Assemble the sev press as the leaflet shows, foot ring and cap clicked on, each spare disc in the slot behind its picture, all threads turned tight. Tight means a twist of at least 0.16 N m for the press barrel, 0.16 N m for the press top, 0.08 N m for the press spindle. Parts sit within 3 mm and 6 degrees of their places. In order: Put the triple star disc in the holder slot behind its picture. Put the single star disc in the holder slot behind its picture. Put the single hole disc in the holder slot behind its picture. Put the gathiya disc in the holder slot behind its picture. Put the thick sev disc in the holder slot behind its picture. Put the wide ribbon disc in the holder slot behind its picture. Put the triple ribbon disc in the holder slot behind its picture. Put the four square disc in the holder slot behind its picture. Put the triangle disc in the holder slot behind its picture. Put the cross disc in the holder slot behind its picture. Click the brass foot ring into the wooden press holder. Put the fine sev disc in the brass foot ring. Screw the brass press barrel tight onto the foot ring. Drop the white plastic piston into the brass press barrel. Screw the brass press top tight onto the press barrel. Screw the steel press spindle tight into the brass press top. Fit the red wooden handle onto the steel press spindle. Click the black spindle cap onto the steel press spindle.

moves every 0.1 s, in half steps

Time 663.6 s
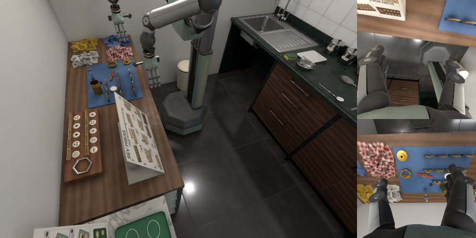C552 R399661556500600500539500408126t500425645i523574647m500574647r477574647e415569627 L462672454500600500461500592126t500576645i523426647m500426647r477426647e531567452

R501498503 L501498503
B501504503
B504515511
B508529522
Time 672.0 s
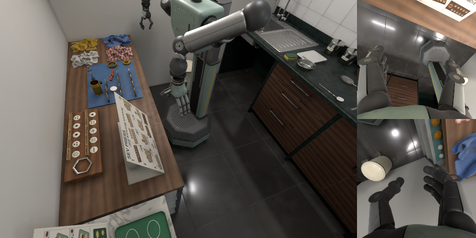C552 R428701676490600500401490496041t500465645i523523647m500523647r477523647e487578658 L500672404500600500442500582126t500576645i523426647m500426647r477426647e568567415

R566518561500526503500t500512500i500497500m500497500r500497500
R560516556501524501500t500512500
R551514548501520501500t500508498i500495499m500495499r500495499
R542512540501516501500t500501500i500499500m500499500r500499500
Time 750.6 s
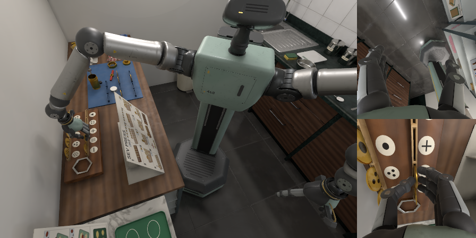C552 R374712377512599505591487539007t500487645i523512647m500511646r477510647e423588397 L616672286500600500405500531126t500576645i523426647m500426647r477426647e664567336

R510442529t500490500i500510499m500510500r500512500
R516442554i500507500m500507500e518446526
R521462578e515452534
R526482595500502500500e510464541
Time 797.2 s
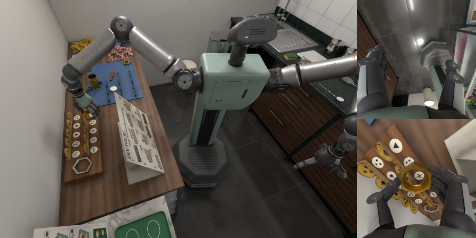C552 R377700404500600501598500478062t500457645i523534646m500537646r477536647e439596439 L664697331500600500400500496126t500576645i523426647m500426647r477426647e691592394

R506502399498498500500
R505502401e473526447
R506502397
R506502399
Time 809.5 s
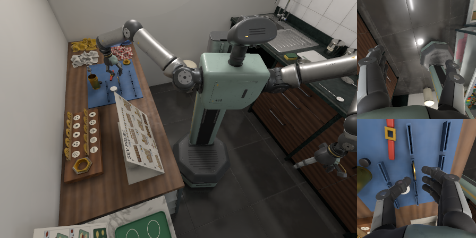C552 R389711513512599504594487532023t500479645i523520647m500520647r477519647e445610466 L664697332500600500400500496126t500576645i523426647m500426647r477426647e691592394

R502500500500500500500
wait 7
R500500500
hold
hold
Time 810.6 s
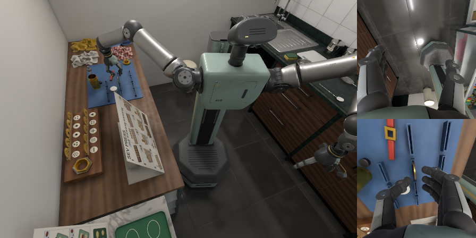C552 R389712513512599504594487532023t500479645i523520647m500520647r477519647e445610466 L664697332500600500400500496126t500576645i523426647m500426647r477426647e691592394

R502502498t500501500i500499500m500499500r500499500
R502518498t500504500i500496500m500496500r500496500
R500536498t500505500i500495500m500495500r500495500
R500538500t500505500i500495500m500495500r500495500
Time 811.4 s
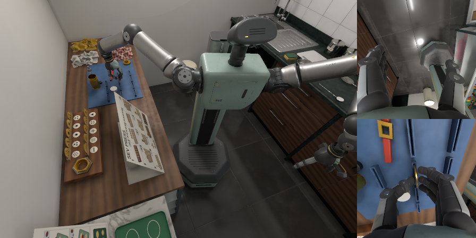C552 R389720513513599504594487532007t500487645i523511647m500511647r477511647e443615468 L664697332500600500400500496126t500576645i523426647m500426647r477426647e691592394

Rt500505500i500495500m500495500r500494500
Rt500505500i500494500m500495500r500495500
Rt500501500i500499500m500499500r500499500
Rt500504498i500498499m500498499r500498499
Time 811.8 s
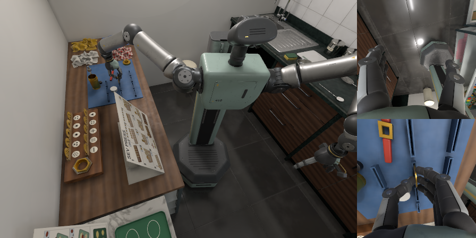C552 R389720513512599504594487532000t500490645i523507647m500508647r477507647e443615468 L664697332500600500400500496126t500576645i523426647m500426647r477426647e691592394

Rt500508496i500497498m500496498r500496498
Rt500511494i500495497m500495497r500494497
Rt500510495
Rt500510495i500495498m500494497r500493497
Rt500510496m500494498
R500494500
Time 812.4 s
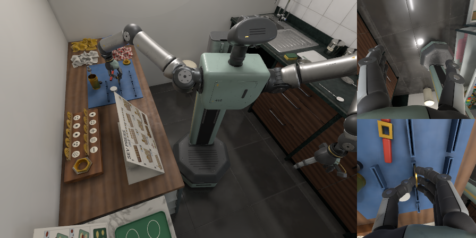C552 R389720513512599504594487532000t500491644i523507646m500507646r477506647e443615468 L664697332500600500400500496126t500576645i523426647m500426647r477426647e691592394

R500478500
R502460500
R502438500
R501422496
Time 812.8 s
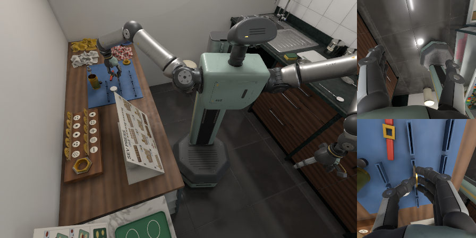C552 R389712513512599505594487532000t500491645i523507646m500507647r477505646e445610466 L664697332500600500400500496126t500576645i523426647m500426647r477426647e691592394

R500412484e516452483
R496414464r500496498
R492436435
R487466411
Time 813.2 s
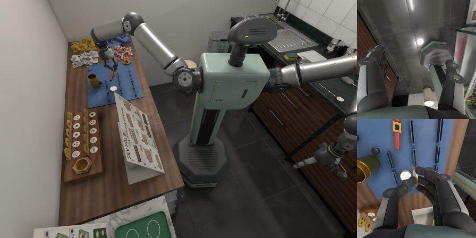C552 R388695505512599505594487532000t500492645i523506646m500507647r477505646e448599461 L664697332500600500400500496126t500576645i523426647m500426647r477426647e691592394

R485488399t500508496r500497499
R486496397t500507497i500496499
R489498399m500495498
R493498400i500497499r500497499
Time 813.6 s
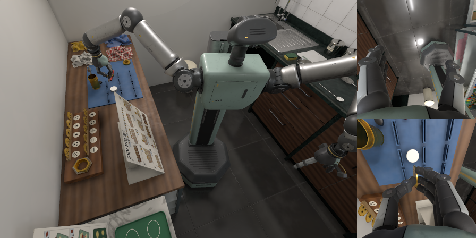C552 R385694482512599505594487532000t500491645i523506647m500507647r477505646e448592454 L664697332500600500400500496126t500576645i523426647m500426647r477426647e691592394

R496498399
R496498397
R500498398
R502498398
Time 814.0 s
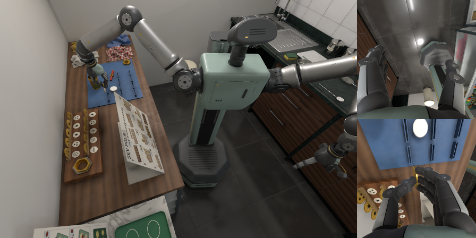C552 R384694459512599505594487532000t500491645i523506647m500507647r477505646e448588448 L664697331500600500400500496126t500576645i523426647m500426647r477426647e691592394

R500498398e492496480
R500498398e490500479
R502498398500502502500e492500482
R502498400497504505500e495500487
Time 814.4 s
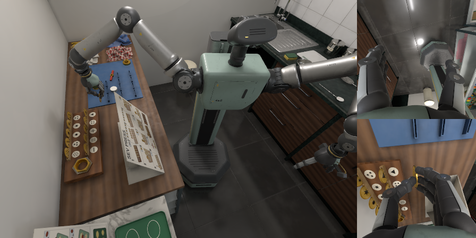C552 R384694436512599505594488531000t500491645i523506647m500507647r477505646e447588443 L664697331500600500400500496126t500576645i523426647m500426647r477426647e691592394

R502498400495512515500e505500507
R503498400493522523500
R505494403492524527500
R504496398494524527500
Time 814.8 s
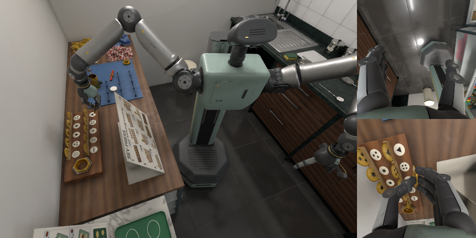C552 R383694413497600500598503519000t500491645i523506647m500507647r477505646e448588446 L664697332500600500400500496126t500576645i523426647m500426647r477426647e691592394

R504498398496524528500
R504500397496526528500
R504498398498526528500
R504500397500524529500
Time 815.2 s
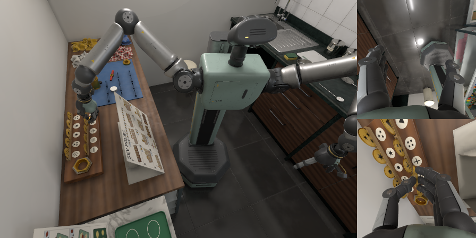C552 R383694390476597501597524500000t500491645i523506647m500507647r477505646e445589441 L664697331500600500400500496126t500576645i523426647m500426647r477426647e691592394

R504500397500524529500
R502500396502524529500
R502498400504524528500
R503500400504524528500t500508496i500496498m500494497
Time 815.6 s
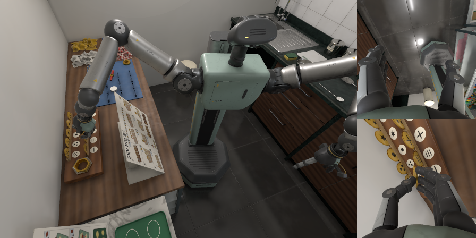C552 R383693367456590509588545483000t500491645i523506647m500507647r477505646e438593421 L664697331500600500400500496126t500576645i523426647m500426647r477426647e691592394

R505502413503520523500t500507496r500498499e477542392
R504500425504518519500r500497499e487540401
R502500433504516517500t500507497i500497499
R504510437506516518500m500495498
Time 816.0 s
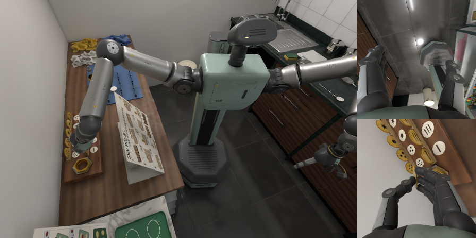C552 R383694349445581520577558473000t500491644i523506646m500507646r477506647e435600398 L664697331500600500400500496126t500576645i523426647m500426647r477426647e692592394

R503520441506516518500e535516377
R503532447505514515500e551512378
R504546464504510511500t500508497m500494498e545522399
R504552482504506509500
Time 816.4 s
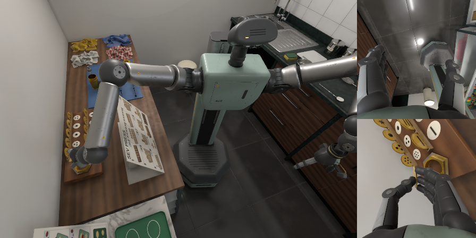C552 R383701338439573530566568468000t500491645i523506646m500507647r477505647e444605373 L664697331500600500400500496126t500576645i523426647m500426647r477426647e692592394

R501544496
R500532502
R501516504
hold
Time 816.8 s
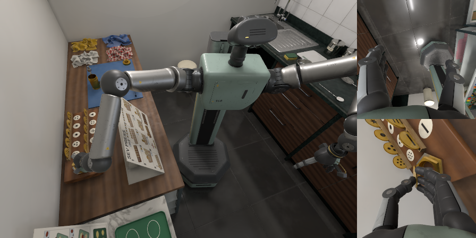C552 R383709337438572531564570468000t500491645i523506646m500507647r477506647e445609368 L664697332500600500400500496126t500576645i523426647m500426647r477426647e692592395

hold
hold
hold
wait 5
R500496502
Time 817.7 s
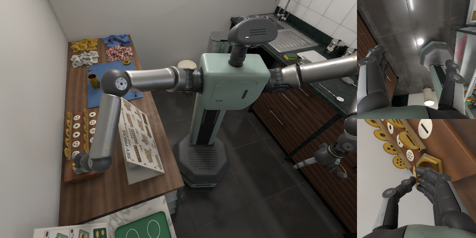C552 R383709337438572531564570468000t500491645i523506646m500507647r477506647e445609368 L664697331500600500400500496126t500576645i523426647m500426647r477426647e692592395

hold
hold
R506506501503496497500
R510514500508494493500
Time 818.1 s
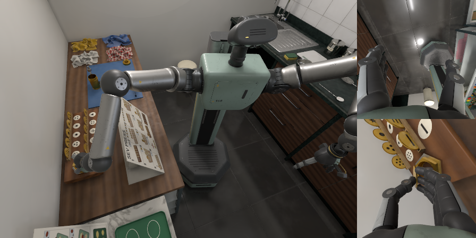C552 R384710337439572531566569470000t500491645i523506646m500507647r477506647e445609368 L664697331500600500400500496126t500576645i523426647m500426647r477426647e692592395

R512516501508494493500
R511516498505494495500
R508518500
R506518501
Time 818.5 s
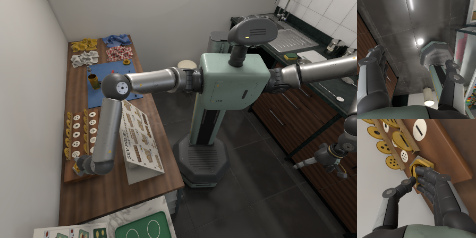C552 R386714337440573532569568475000t500491645i523506646m500507647r477506647e445611366 L664697331500600500400500496126t500576645i523426647m500426647r477426647e692592394

R499512504
R495506505
R494504507
R495502505
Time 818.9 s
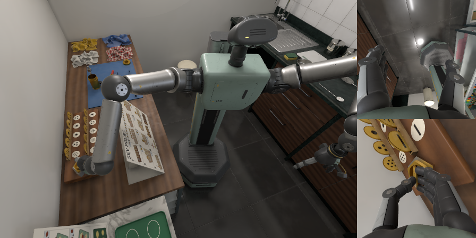C552 R385716337440573532569568475000t500491645i523506646m500507647r477506647e445613366 L664697331500600500400500496126t500576645i523426647m500426647r477426647e692592395

R495502505
hold
R499498504
hold
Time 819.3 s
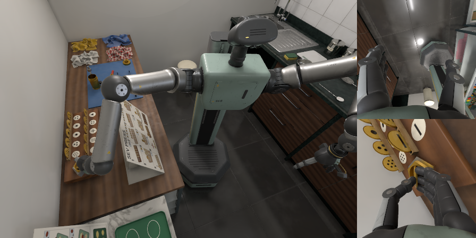C552 R384716337440573532569568475000t500491645i523506647m500507647r477506647e445613366 L664697331500600500400500496126t500576645i523426647m500426647r477426647e692592395

hold
Rt500505498i500498500m500495498r500498500
R499498504500498500500t500502499i500499500m500498499r500499500
Rt500499500i500500499m500501500r500500499
R497498503i500500499r500501500
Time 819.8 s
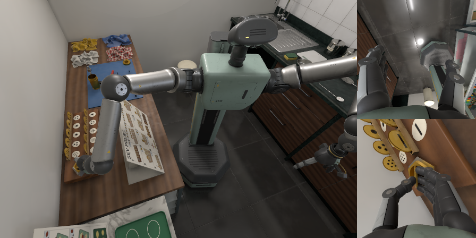C552 R384716338439573531569568475000t500491645i523507647m500508647r477506647e444613366 L665697331500600500400500496126t500576645i523426647m500426647r477426647e692592395

R497496503t500499500i500501500m500501500r500501500
R498492502t500499500i500501500m500501500r500502500
R500492502t500497500i500503500m500503500r500503500
R502492500t500494500i500507500m500506500r500508500
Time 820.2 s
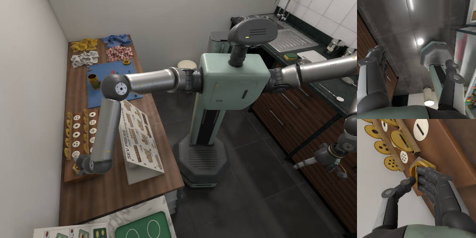C552 R383715338439573531569568475003t500489645i523509647m500510647r477508647e444613367 L664697331500600500400500496126t500576645i523426647m500426647r477426647e692592395

R504494499t500495500i500508500r500506500
R506494499i500504500
R511496498m500501499
R511496496
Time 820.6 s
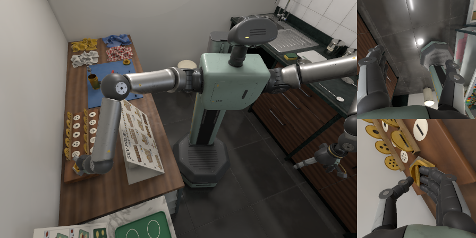C552 R385715337439573531569568475013t500485645i523515647m500515647r477514647e445612366 L664697331500600500400500496126t500576645i523426647m500426647r477426647e692592394

R513498497
R513498497
R513498497
R515496497
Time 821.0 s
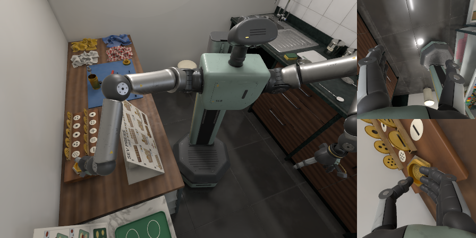C552 R387714336439573531569568476013t500484645i523515647m500515646r477514647e446612365 L664697331500600500400500496126t500576645i523426647m500426647r477426647e692592394

R515492495
R513488495
R511480496
R509474498
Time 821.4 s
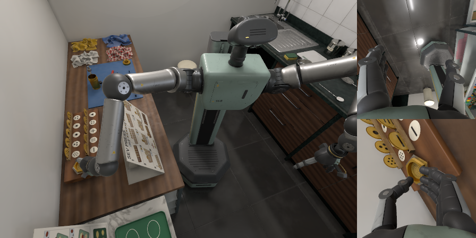C552 R390712334439573531569568475013t500484645i523515647m500515646r477514647e447610365 L664697331500600500400500496126t500576645i523426647m500426647r477426647e692592395

R506472499
R506474501
R504482501
hold
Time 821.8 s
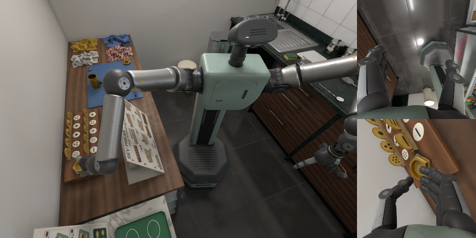C552 R391708334439573531569568475013t500484645i523515647m500515646r477514647e448607366 L664697331500600500400500496126t500576645i523426647m500426647r477426647e692592395

hold
hold
hold
R494484519500496500500t500498500i500501500m500501500r500502500
R486470536498490498500t500495500i500504500m500504500r500505500
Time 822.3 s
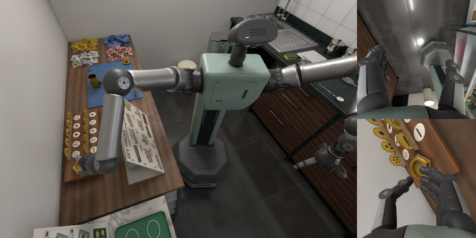C552 R390706335439573531570568476013t500484645i523515647m500515646r477515647e447606368 L664697331500600500400500496126t500576645i523426647m500426647r477426647e692592395

R479472557495482493500t500491500i500508500m500508500r500508500e472458580
R475478574496476489500t500489500i500510500m500510500r500510500e467458603
R474484580496474489500t500488500i500511500m500511500r500511500e464468615
R473488576496474489500t500488500i500512500m500512500r500512500e475472613
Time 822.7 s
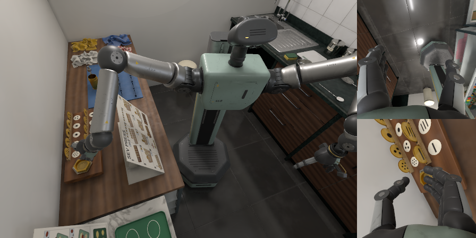C552 R385702349440578519577562487034t500474645i523525647m500525646r477525647e439597390 L664697332500600500400500496126t500576645i523426647m500426647r477426647e692592395

R473490578497474487500t500488500i500512500m500512500r500512500e490470612
R469488587497472485500t500488500i500512500m500512500r500512500e503464615
R464484599497468485500t500487500i500512500m500512500r500512500e517460618
R464484609498466483500t500487500i500512500m500512500r500512500
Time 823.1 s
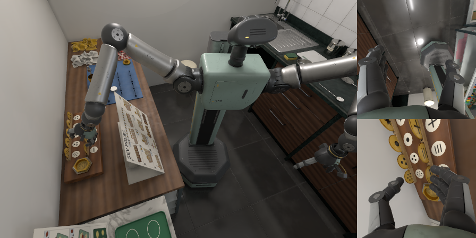C552 R379700365446584506584554501058t500462645i523537647m500537647r477537647e440590416 L664697331500600500400500496126t500576645i523426647m500426647r477426647e692592394

R463486611500466482500t500487500i500512500m500512500r500512500
R462486606501466484500t500488500i500511500m500511500r500511500
R461486604503464484500
R461486604504464482500
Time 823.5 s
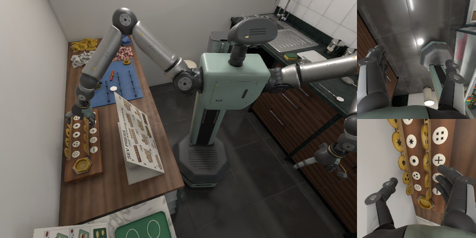C552 R370697391459591492587542527088t500447646i523552647m500552647r477552647e446585436 L664697332500600500400500496126t500576645i523426647m500426647r477426647e691592394

R463486602504466482500
R466484607505464485500
R472486607507466485500
R476486609507466485500e497504497
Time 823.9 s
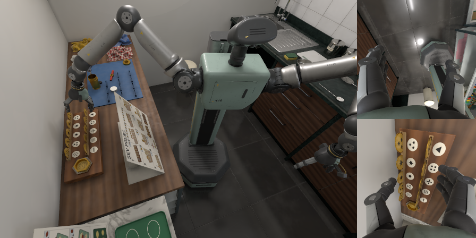C552 R363695414473596487581529551091t500445645i523553647m500554647r477553647e448586442 L664697332500600500400500496126t500576645i523426647m500426647r477426647e691592394

R481486606507464485500
R487484608511464486500
R493486607511466488500
R499488608511466488500
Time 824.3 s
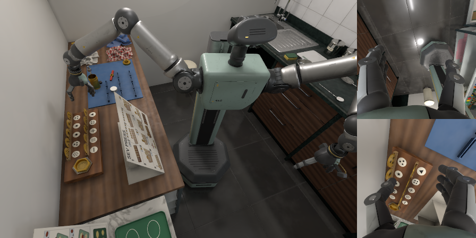C552 R360692434486598488569518570091t500445645i523553647m500554647r477553647e445588441 L664697331500600500400500496126t500576645i523426647m500426647r477426647e691592394

R501488609513466488500
R504488601512468490500
R505490589512472492500
R505490579510476492500
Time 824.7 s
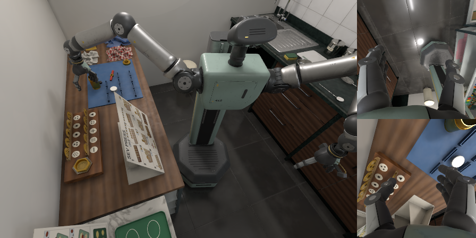C552 R361690459497600496547505588091t500445645i523553647m500554647r477553647e442593441 L664697331500600500400500496126t500576645i523426647m500426647r477426647e691592394

R505492562509482496500
R504496540507488497500
hold
hold
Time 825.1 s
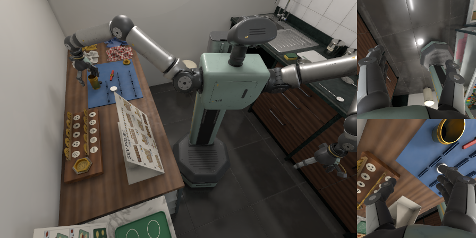C552 R361689468500600500539500592091t500445645i523554647m500554647r477553647e440595441 L664697332500600500400500496126t500576645i523426647m500426647r477426647e691592394

R502498500
hold
R502490500e503492505 L502492502e500492500
R502476500e503476505 L502476502e500476500
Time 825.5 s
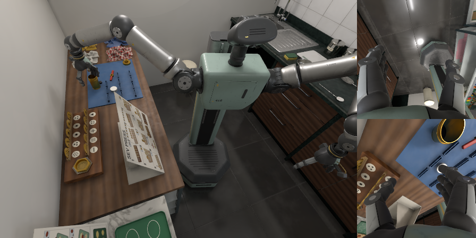C552 R362688468500600500539499592091t500445645i523554647m500554647r477553647e440594441 L664696332500600500400500496126t500576645i523426647m500426647r477426647e691592394

R502460502e502462502 L502462502e500462500
R501448504e502454498 L502452502e500456502
R502444502e502454498 L502446500e499454504
R502450502e502456498 L502452500e500456502
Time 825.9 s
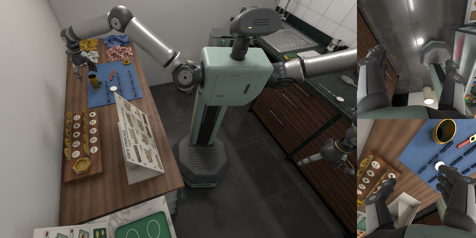C552 R361679468500600501539499592091t500445645i523554647m500554647r477553647e441585441 L664688332500600500400500496126t500576645i523426647m500426647r477426647e691582395

R502460500e500460500 L503460503e500460500
R502460500e500458500 L502460502e500458500
R502466500e500460502 L502466502e501460496
R503480503e498474502 L502482502e501474494
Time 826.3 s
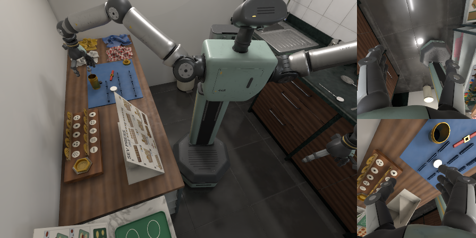C552 R361669468500600500539500592091t500445645i523554647m500554647r477553647e440576441 L664678332500600500400500496126t500576645i523426647m500426647r477426647e691573394

Re498490500
hold
hold
hold
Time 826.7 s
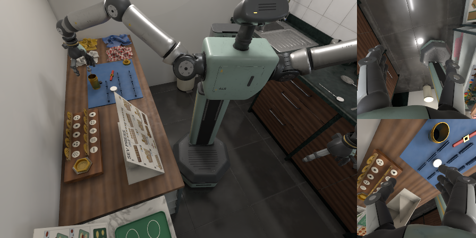C552 R362669468500600500539499592091t500445645i523554647m500554647r477553647e440575441 L664677332500600500400500496126t500576645i523426647m500426647r477426647e691572394

hold
B496496497
B487488491
B476478483
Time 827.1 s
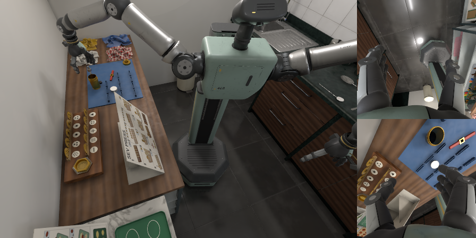C552 R360667474500600501540499591091t500445645i523554647m500554647r477553647e438575445 L660678332499600500400499498126t500576645i523426647m500426647r477426647e689572395

R492506511498500500500 B468471478
B468471479
B475477483
B488489492
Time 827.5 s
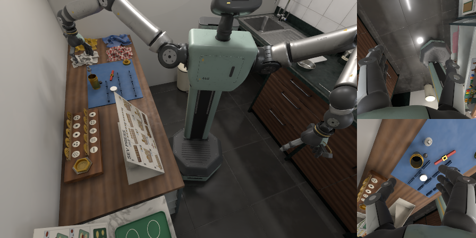C552 R348671501501600499546500589091t500445645i523554647m500554647r477553647e427575466 L639675342501600499400501504126t500576645i523426647m500426647r477426647e674572400

hold
hold
hold
hold
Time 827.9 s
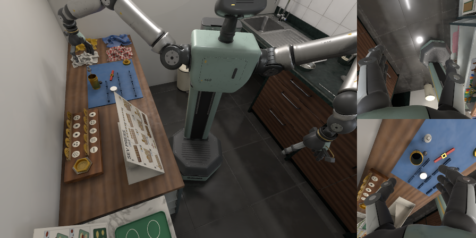C552 R351667497500600501546500589091t500445645i523554647m500554647r477553647e427574466 L643678339499600500400499503126t500576645i523426647m500426647r477426647e674572400

hold
hold
hold
hold
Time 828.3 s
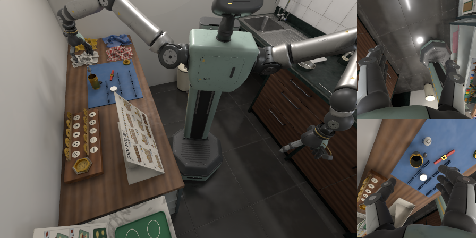C552 R349669499500600500546500589091t500445645i523554647m500554647r477553647e426575467 L641677340500600500400500503126t500576645i523426647m500426647r477426647e673572400

hold
R502518500
R500544502
R500562502
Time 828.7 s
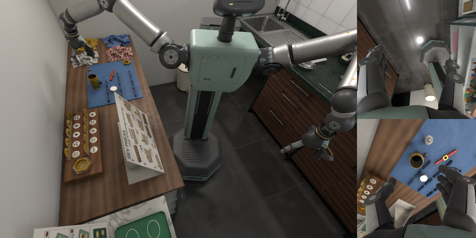C552 R350673498500600500546500589091t500445645i523554647m500554647r477553647e425577467 L642677340500600500400500503126t500576645i523426647m500426647r477426647e673572400

R502572500
R504572501
R504570501
R504564501
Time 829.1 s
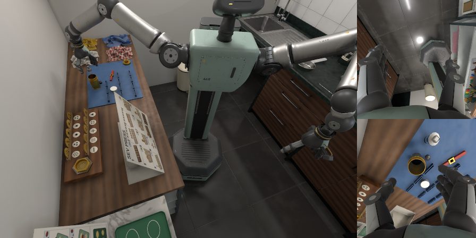C552 R350691498500600500545500589091t500445645i523554647m500554647r477553647e421585469 L641677340500600500400500503126t500576645i523426647m500426647r477426647e673572400

R502552500
R502542500
R502530502
R504514503
